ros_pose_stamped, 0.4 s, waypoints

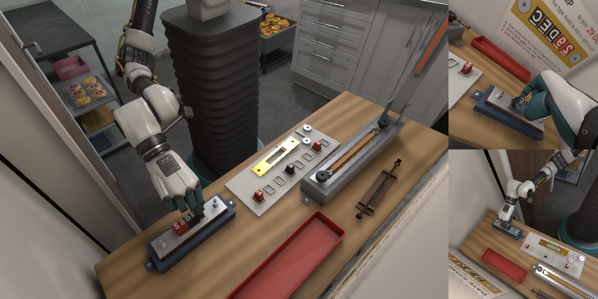R 575 -501 81, 27 -1 -96, 96 1 27, 4, tips 16 32 124, 16 58 125, 7 45 63, -10 43 56, -22 42 51. Base. Camera 848 -593 551, -57 38 -73, 62 78 -8
pose: {position: {x: 0.5747, y: -0.5006, z: 0.0811}, orientation: {x: 0.699, y: 0.702, z: 0.094, w: 0.101}}
gripper: {position: 0.0039}
thumb: {thumb_x: 0.0155, thumb_y: 0.0325, thumb_z: 0.1240}
index: {index_x: 0.0158, index_y: 0.0580, index_z: 0.1253}
middle: {middle_x: 0.0066, middle_y: 0.0448, middle_z: 0.0627}
ring: {ring_x: -0.0102, ring_y: 0.0434, ring_z: 0.0558}
little: {little_x: -0.0218, little_y: 0.0419, little_z: 0.0510}
base: {forward: 0.0000, left: 0.0000, turn_left: 0.000}

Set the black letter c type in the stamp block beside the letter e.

pose: {position: {x: 0.5725, y: -0.4999, z: 0.0770}, orientation: {x: 0.701, y: 0.700, z: 0.099, w: 0.096}}
gripper: {position: 0.0000}
thumb: {thumb_x: 0.0165, thumb_y: 0.0465, thumb_z: 0.1194}
index: {index_x: 0.0182, index_y: 0.0440, index_z: 0.1203}
middle: {middle_x: 0.0065, middle_y: 0.0447, middle_z: 0.0626}
ring: {ring_x: -0.0104, ring_y: 0.0429, ring_z: 0.0559}
little: {little_x: -0.0213, little_y: 0.0414, little_z: 0.0514}
base: {forward: -0.0001, left: -0.0008, turn_left: 0.000}
